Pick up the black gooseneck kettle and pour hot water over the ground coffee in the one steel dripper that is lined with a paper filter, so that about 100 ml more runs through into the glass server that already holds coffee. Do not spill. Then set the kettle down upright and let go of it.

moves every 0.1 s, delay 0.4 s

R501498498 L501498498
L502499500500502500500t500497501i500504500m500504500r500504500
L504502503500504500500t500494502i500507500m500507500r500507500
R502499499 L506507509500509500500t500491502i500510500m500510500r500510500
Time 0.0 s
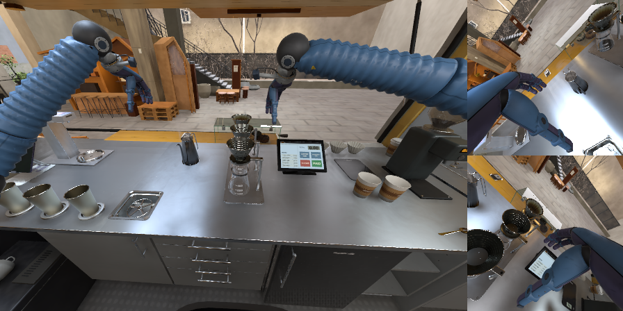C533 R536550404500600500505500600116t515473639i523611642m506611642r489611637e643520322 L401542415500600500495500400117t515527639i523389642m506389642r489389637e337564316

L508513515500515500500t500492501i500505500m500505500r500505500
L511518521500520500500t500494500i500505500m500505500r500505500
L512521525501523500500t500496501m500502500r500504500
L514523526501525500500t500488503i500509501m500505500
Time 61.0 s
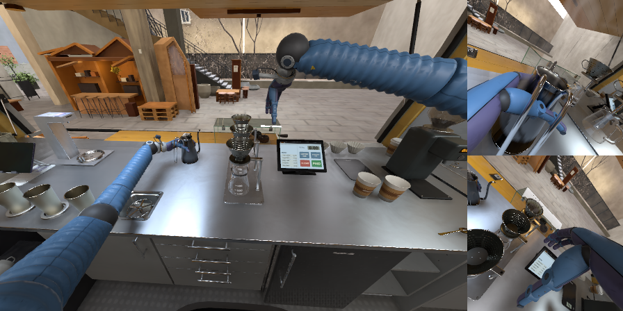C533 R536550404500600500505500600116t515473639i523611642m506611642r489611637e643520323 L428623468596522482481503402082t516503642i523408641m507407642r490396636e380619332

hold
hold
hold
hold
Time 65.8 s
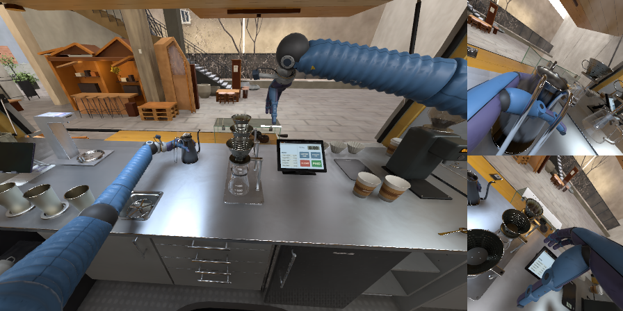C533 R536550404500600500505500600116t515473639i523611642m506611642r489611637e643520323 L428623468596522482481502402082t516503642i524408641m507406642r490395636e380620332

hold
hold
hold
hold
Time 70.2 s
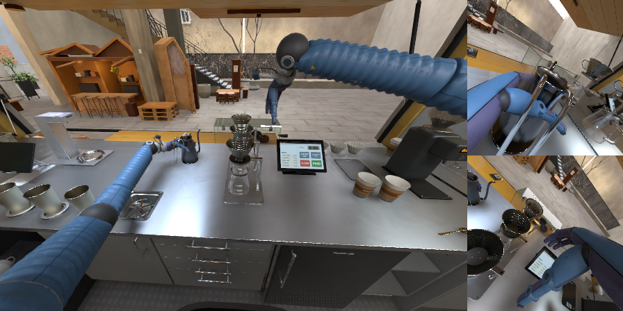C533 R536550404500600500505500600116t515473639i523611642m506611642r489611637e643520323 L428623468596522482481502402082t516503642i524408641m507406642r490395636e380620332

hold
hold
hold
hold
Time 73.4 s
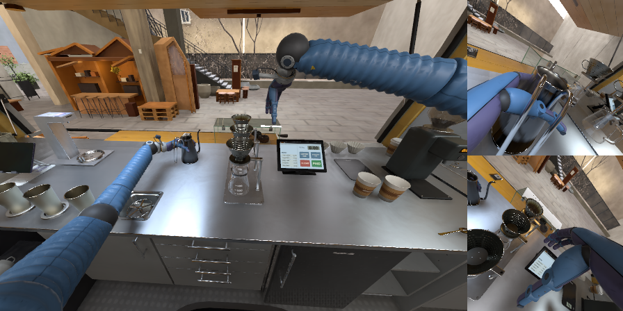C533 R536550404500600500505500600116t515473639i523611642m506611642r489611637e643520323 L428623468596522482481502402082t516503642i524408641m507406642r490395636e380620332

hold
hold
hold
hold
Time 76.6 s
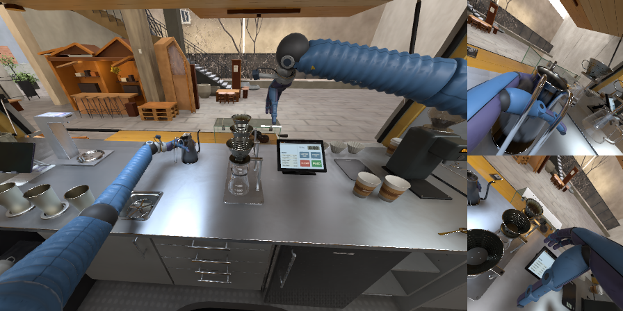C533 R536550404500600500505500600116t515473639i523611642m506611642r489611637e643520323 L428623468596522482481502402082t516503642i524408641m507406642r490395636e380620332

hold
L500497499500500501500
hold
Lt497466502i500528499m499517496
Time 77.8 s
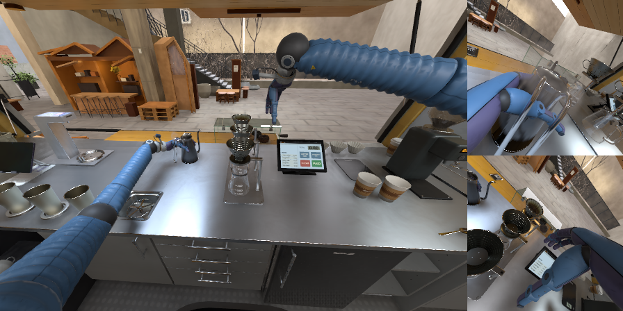C533 R536550404500600500505500600116t515473639i523611642m506611642r489611637e643520322 L428623468596523481481499402081t512503642i525408641m507406642r491394636e379619332

L501499498501500500500t501487499i498514499m499512497r500507500
L501498499t501480503i500511500m500508498r500505500
Lt500484505i501507501m501504500r501502500
Lt500485502i501507501m501503500r501501500
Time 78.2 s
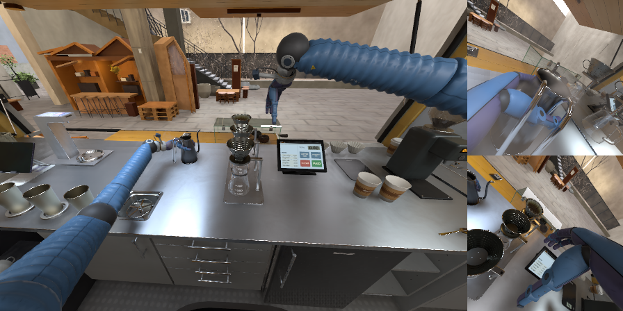C533 R536550404500600500505500600116t515473639i523611642m506611642r489611637e643520322 L428623467596522481481500402071t512499646i525415642m506410641r489398636e379619332

Lt499489501i500507501m500503500
Lt500487500i500507500m500503499r500501500
Lt499490502i500507500m500502499r500499500
Lt499497502i500504500m500497499r500497501
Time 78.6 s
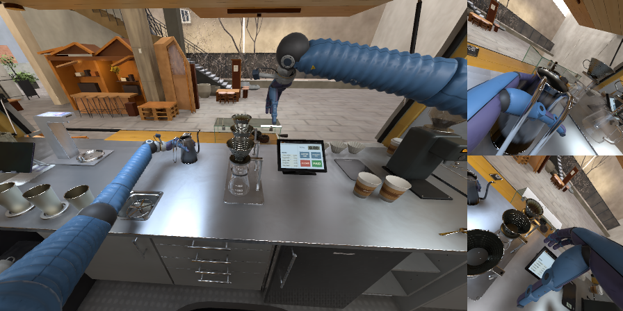C533 R536550404500600500505500600116t515473639i523611642m506611642r489611637e643520322 L428623468596522481481500402079t514503644i525410642m506408642r489397636e379619332

Lt500506501i499498501m500493500r500494501
Lt502519495i498488501m500488500r500493501
Lt502523493i498483500m500490500r500496501
Lt502514496m500495500
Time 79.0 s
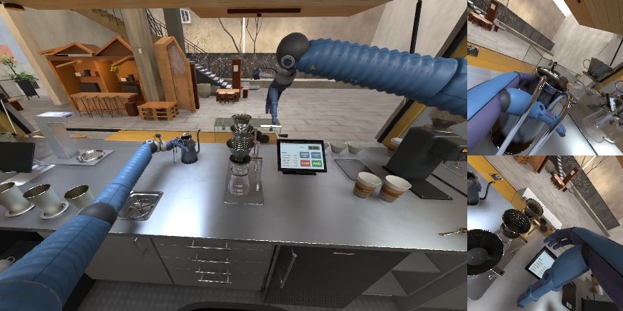C533 R536550404500600500505500600116t515473639i523611642m506611642r489611637e643520322 L428623468596522481481500402083t513504643i525407641m506406642r489394635e379619332

Lt501508498i500496500
Lt501504499i500501500
Lt500503499r500501500
Lt500502499r500502500
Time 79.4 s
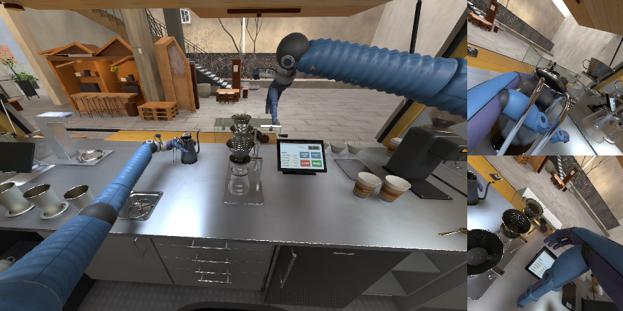C533 R536550404500600500505500600116t515473639i523611642m506611642r489611637e643520322 L428623468596523481481501402112t515521640i523394642m506394641r489388637e379619332

Lr500503500
Lt500501500r500503500
Lt500499500r500503500
Lt500498501
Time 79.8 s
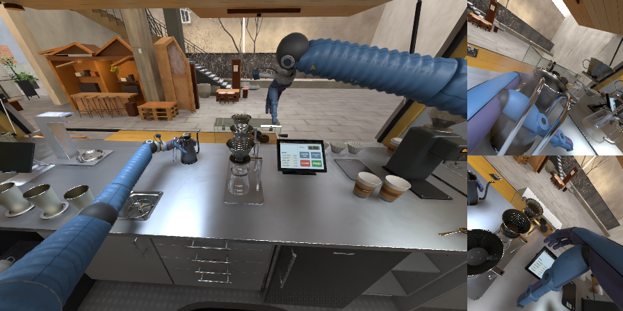C533 R536550404500600500505500600116t515473639i523611642m506611642r489611637e643520322 L428623468596523481481501402117t515526639i523394642m506394642r489388637e379619332

hold
hold
L501502499501500498500t500502499i500496500m500496500r500497500
L500506499502500496500i500495500m500495500r500496500
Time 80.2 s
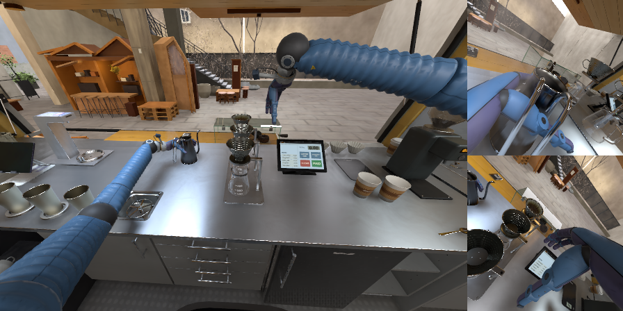C533 R536550404500600500505500600116t515473639i523611642m506611642r489611637e643520322 L428623467596523481481501402117t515527638i523394642m506394642r490392637e379619332

L499504502501501496500
L497499506499501497500
L495495509498500498500
L492495511497499499500
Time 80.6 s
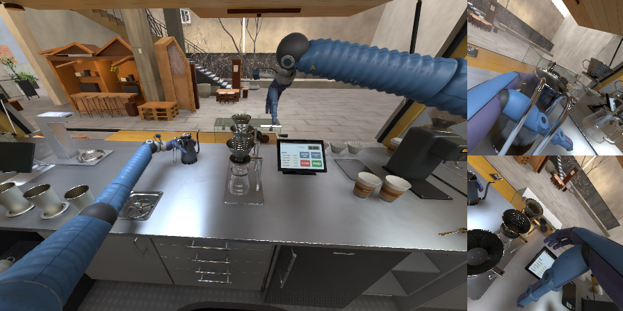C533 R536550404500600500505500600116t515473639i523611642m506611642r489611637e643520322 L428624468596521482481502402117t515527639i523392642m507391642r490391637e381620332

L486496513498497500500
L481496513499495500500
L475496514500493500500
L469494515500493500500
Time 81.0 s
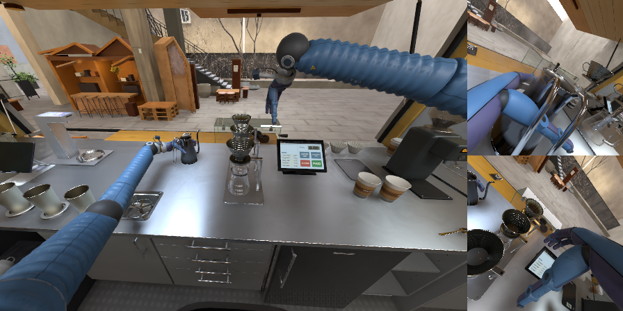C533 R536550404500600500505500600116t515473639i523611642m506611642r489611637e643520322 L426624471597516481480501402117t515528638i523389642m507389642r490389637e385615337

L465487513501494501500
L465480509500494501500
L469467502500495501500
L476455495500497500500
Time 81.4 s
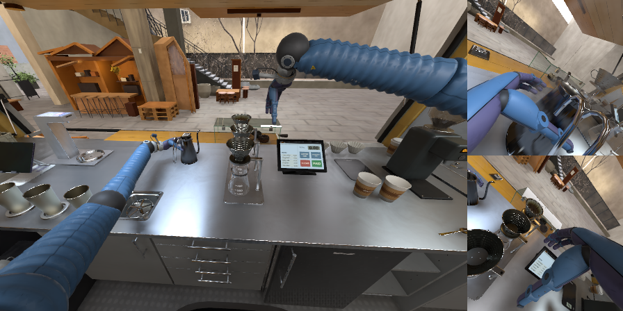C533 R536550404500600500505500600116t515473639i523611642m506611642r489611637e643520322 L416623478598515488488500401117t515528638i523389642m507389642r490389637e386607342

L481452491501498500500e477494489
L485457491500498500500e481493492
L489468494500498500500
L495479496
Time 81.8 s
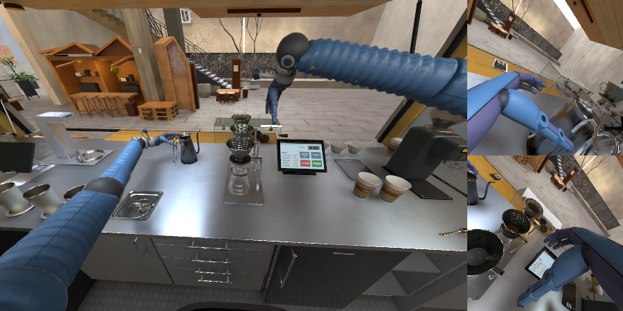C533 R536550404500600500505500600116t515473639i523611642m506611642r489611637e643520322 L402614482599516495495500400117t515528638i523389642m507389642r490389637e381599342

L498489497
R502499499
L501497498
hold
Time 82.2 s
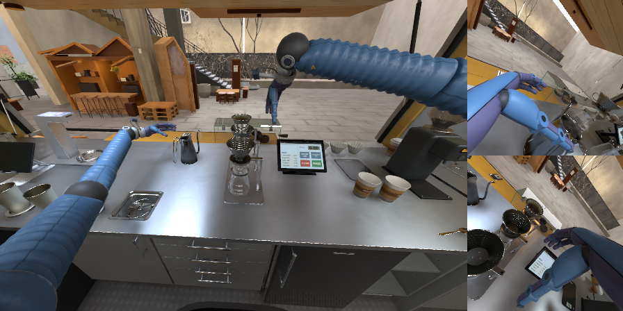C533 R536550404500600500505500600116t515473639i523611642m506611642r489611637e643520322 L396598480599516498498500400117t515528638i523389642m507389642r490389637e374598339

hold
hold
hold
hold
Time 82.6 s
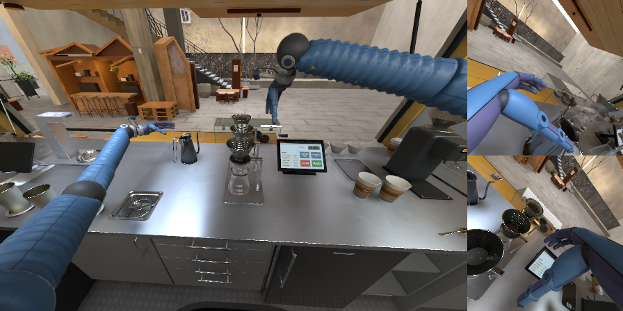C533 R536550404500600500505500600116t515473639i523611642m506611642r489611637e643520322 L395597480599516498498500400117t515528638i523389642m507389642r490389637e373598339

hold
hold
hold
hold
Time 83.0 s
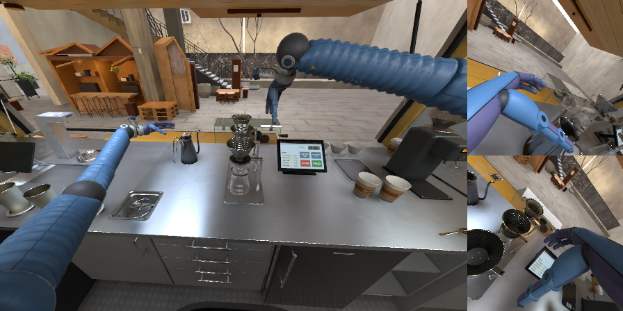C533 R536550404500600500505500600116t515473639i523611642m506611642r489611637e643520322 L395597480599516498498500400117t515528638i523389642m507389642r490389637e374598339

hold
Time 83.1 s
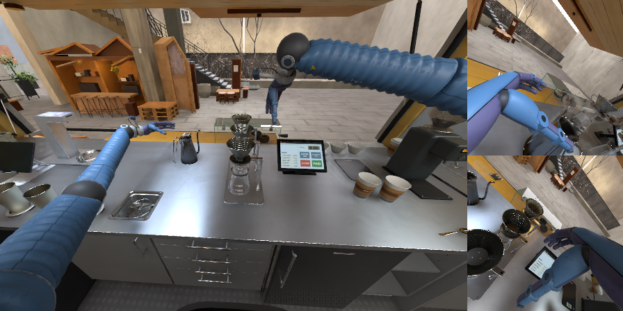C533 R536550404500600500505500600116t515473639i523611642m506611642r489611637e643520322 L395597480599516498498500400117t515528638i523389642m507389642r490389637e374598339

hold
hold
hold
hold
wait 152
done
